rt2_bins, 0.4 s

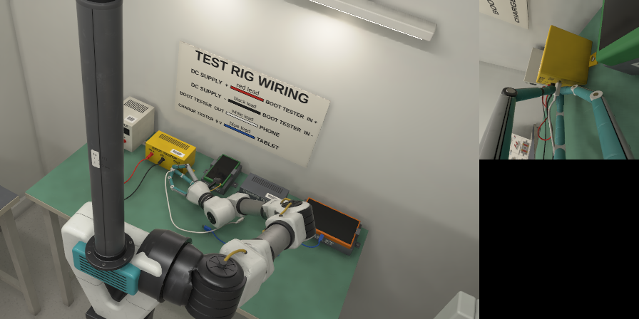R 641 192 42, 49 85 -18, -28 -4 -96, 1, tips 0 -12 197, 4 2 200, -2 4 198. Base. Camera -427 -312 1233, 71 18 -68, 38 -91 16

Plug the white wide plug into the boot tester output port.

0 132 128 129 128 128 128 174 128 128 128 128 128 128 128 128 128 128 128 128
